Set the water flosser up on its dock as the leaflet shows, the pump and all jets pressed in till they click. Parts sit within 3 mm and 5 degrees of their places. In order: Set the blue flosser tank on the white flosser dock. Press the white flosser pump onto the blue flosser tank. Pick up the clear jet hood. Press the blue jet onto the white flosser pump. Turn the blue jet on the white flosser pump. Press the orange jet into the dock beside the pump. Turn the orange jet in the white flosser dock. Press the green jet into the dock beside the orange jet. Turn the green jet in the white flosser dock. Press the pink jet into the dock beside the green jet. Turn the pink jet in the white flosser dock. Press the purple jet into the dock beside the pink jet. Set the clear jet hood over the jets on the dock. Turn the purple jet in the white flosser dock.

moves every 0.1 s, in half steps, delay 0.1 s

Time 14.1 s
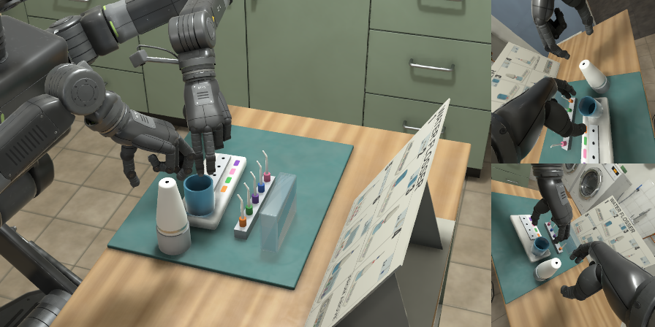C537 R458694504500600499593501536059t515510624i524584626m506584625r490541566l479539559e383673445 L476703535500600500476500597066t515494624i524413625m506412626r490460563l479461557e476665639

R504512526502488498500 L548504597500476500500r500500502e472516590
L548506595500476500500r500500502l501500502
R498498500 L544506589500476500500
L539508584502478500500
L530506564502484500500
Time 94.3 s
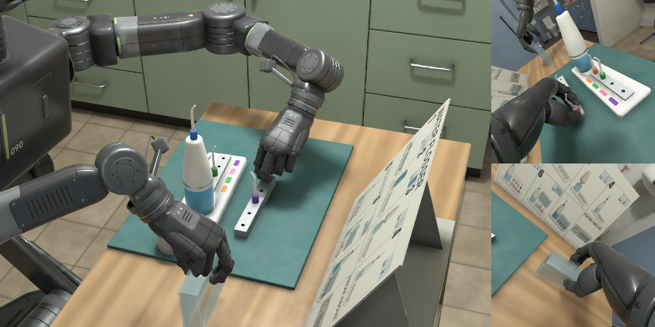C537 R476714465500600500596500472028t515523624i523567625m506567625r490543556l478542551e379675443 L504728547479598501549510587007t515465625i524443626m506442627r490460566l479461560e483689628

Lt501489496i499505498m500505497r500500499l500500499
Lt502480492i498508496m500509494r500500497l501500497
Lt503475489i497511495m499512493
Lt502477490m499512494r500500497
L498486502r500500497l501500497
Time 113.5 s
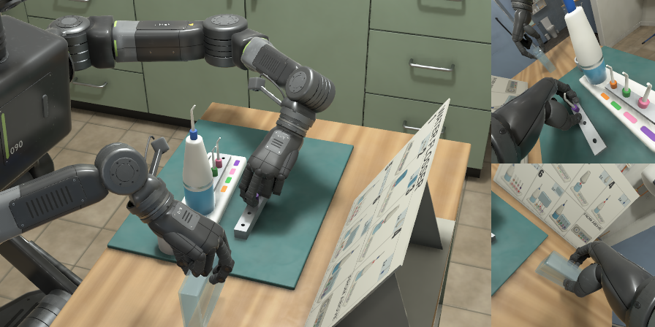C537 R476714465500600500596500472028t515523624i524567625m507567625r490543556l478542551e379675443 L498729531479598501551510586020t515471625i524435625m506436625r490460566l479461559e483691615

Lt500494499i500504500m500504500
Lt500494500i500504500m500504500
Li500504500m500504500
Lt500497500i500504500m500504500
Lt500495500i500504500m500505500
Lt500499500i500505500m501500500
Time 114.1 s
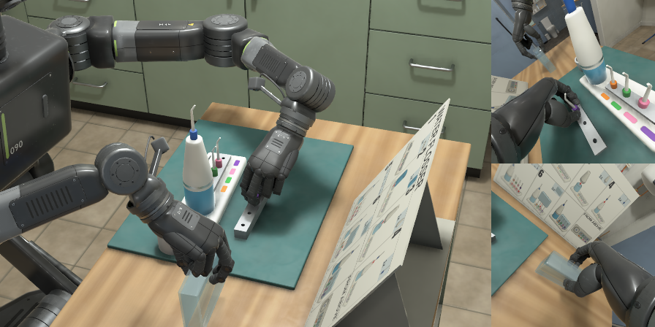C537 R476714465500600500596500472028t515523624i524567625m507567625r490543556l478542551e379675443 L498729531479598501551510586008t515464625i524441625m506441625r490460566l479461559e483690615

Li499503500m500499500
Lt501491497i499503499m500505498r500500499
Lt502482493i498506497m499509496r500500497l500500498
L498496502l501500497
L498480502i498507497m499509496r500500497
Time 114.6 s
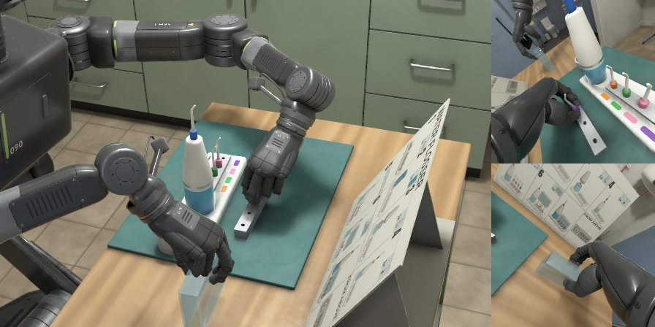C537 R476714465500600500596500472028t515523624i524567625m507567625r490543556l478542551e379675443 L498729531479598501551510586005t515462624i524443625m506442625r490460564l479461558e483690615

L498460504500498500500i498508497r500500497l501499497
L501444512500484500500t501485495r500500497
L504442526500468500500r500500497l500500498
L506456538500452500500r500500497l500500498e495474578
L509474544500444500500e488480593
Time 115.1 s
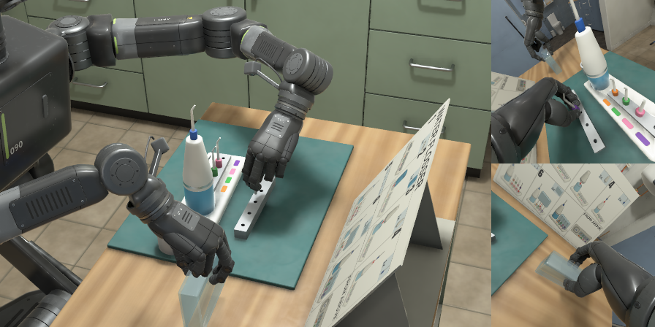C537 R476714465500600500596500472028t515523624i524567625m507567625r490543556l478542551e379675443 L499718534479598498538510592004t515462624i523443625m505443625r490460560l479460554e483685624

L509486546498442500500e484486593
L509490546498442500500t501483494r500499498l500499498e480488588
L509494546500440500500t501481493i498509497m500510496e475486582
L509492544500440500500t502479491i498510496m500511495e471482578
L507492544500442500500t502478491i498511496r499498499l500499499
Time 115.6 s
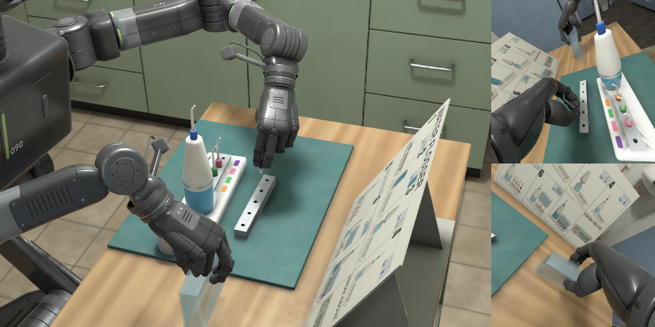C537 R477713465500600500596500472028t515523624i524567625m507567625r490543556l478542551e379675443 L502716544483598488489510599004t515462624i523443625m506442625r491460557l479459551e477681646

L505494544500440500500m500512494
L505492542500440500500t501479491
L503492540500440500500
L501492540500440500500
L498492538500440500500
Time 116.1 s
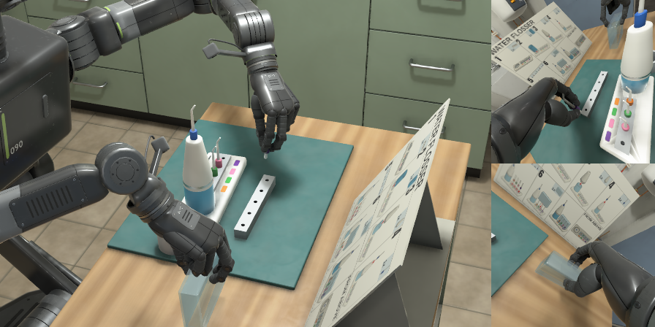C537 R476714465500600500596500472028t515523624i524567625m507567625r490543556l478542551e380675443 L504714555491598481442510581004t515462624i524443625m507442625r490458556l478458551e471678659

L494492534500440500500e485484521
L490492531502440498500
L484492529502440498500
L478494526502440498500
L467492518502442498500
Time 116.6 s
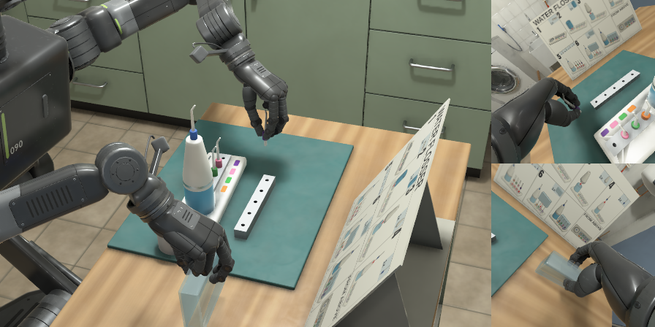C537 R476714465500600500596500472028t515523624i524567625m507567625r490543556l478542551e380675443 L502713563502598480410511542004t515462624i524443625m507442625r490458556l478458551e468675662

R498498500 L453492511504440498500e519462455
Rt502515497i498494499 L434492500506440498500
L419494491508440497500
L417506487508446497500
L425518487508454497500e523452388
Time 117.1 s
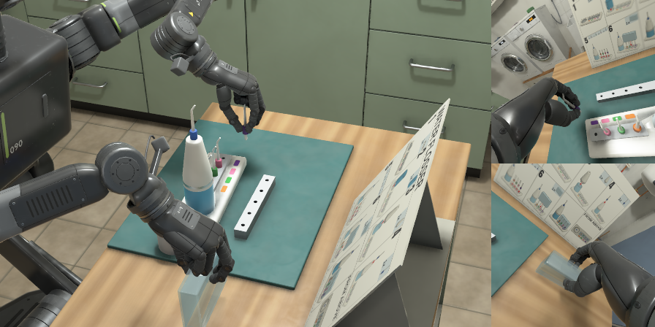C537 R476714465500600500596500472028t516524624i523567626m507566625r490543556l478542551e380675443 L489712564514598486401513494004t515462624i524443625m507442625r490458556l478458551e474664644

L451532493506470500500e509460417
L478536497e499470456
L494526502
Lt500485495i499507498m499509496r500499499
L498500502
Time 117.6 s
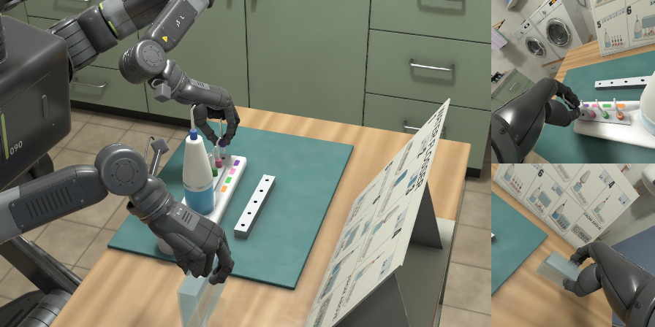C537 R476714465500600500596500472028t516524624i523567626m507566625r490543556l478542551e380675443 L481719563516598492404514477004t515462624i524443625m507442625r490458556l478458551e475659633

hold
Li498506497
hold
Rt500515497 L498502502496500502500
L498506502494500502500
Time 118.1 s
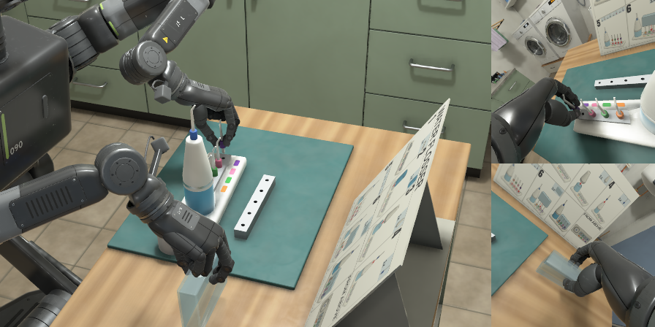C537 R476714465500600500596500472028t516524624i523567626m507566625r490543556l478542551e380675443 L481719563516598492404514477004t515462624i524443625m506442626r490457555l478458550e475659634

L498506504494500504500
L498506502
L498508502496500502500
L498510502498500500500
L498510502
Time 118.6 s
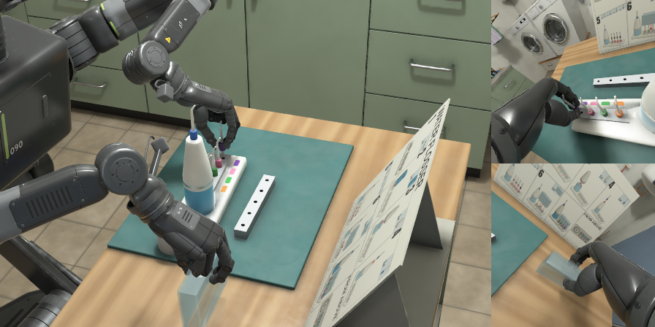C537 R476714465500600500596500472028t516524624i523567626m507567625r490543556l478542551e380675443 L481721563513598488403510477004t515462624i524443625m506442626r490457555l478458550e476661636

Rt499515496 L498510500
L498510500
L498510502
L498512502t501484494i499507498m499510495
L498514502t501482493i499508498m499511495
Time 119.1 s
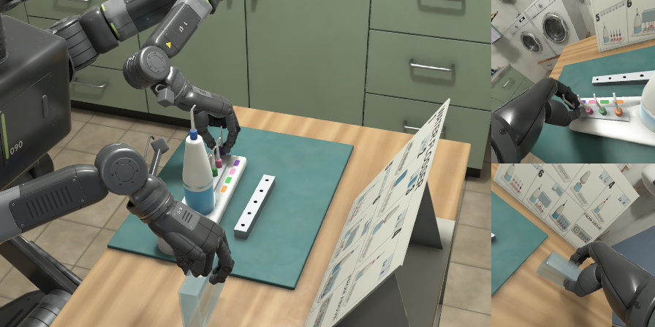C537 R476714465500600500596500472028t515524624i523567626m507567625r490543556l478542551e380675443 L481724563514598488403511477004t515462624i524443625m506442625r490457555l478458550e477662635

L498516502t501479492i498509497m499512494
L498514502t501479491m500512494
L498516502i498510496
L498520502
L498522502
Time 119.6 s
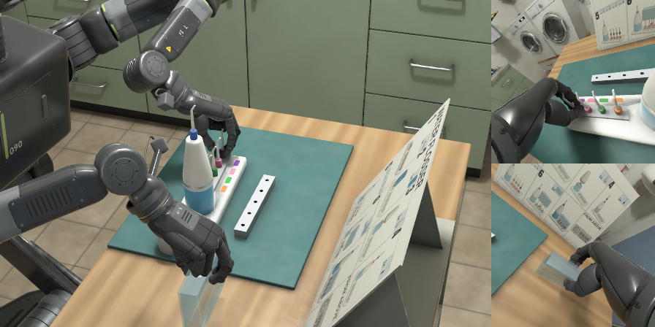C537 R476714465500600500596500472028t515524624i523567626m507567625r490543556l478542551e380675443 L481726563514598488403511477003t515461624i524444625m506442625r490457555l478458550e477664634

L500520502
L498524502
L500498502500500500500t503479491i497510496m500512495
L500498502500500502500
hold
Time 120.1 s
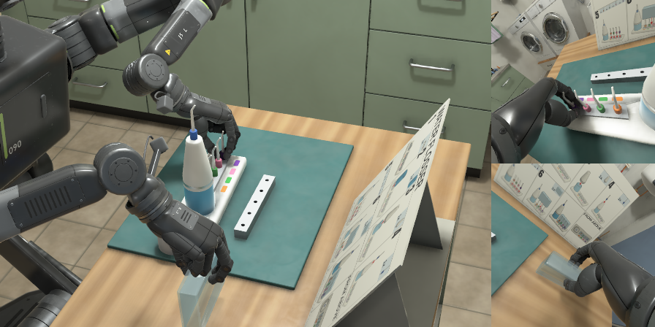C537 R476714465500600500596500472028t515524624i523567626m507567625r490543556l478542551e380676443 L481727563515598488403511477003t515460623i525444625m506442626r490457555l478458550e477664634

hold
hold
hold
Lt502484494i497508497m499509496
L498500502500500502500t501495498i499503499m500503499
Lt500501500i500499500m500499500
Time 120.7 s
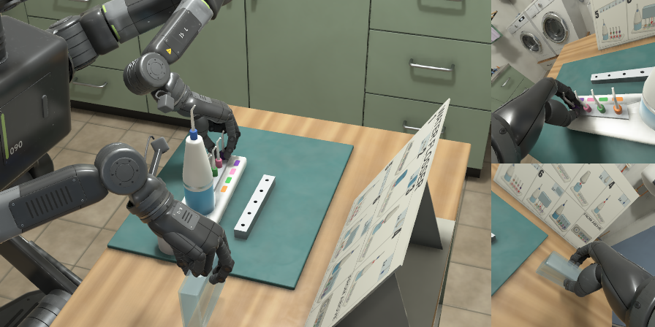C537 R476714465500600500596500472028t515524624i523567626m507567625r490543556l478542551e380675443 L481727563514598488403511477003t515461624i525443625m506442626r490457555l478458550e477664634

Lt500501500
Lt500502500i500498500m500498500
Lt500502500i500498500m500497500
Lt500506500i500494500m500494500r500501501l500501501
Lt500507501i499494500m500494500r500501502l501503503
Lm500497500r500501505l500501504
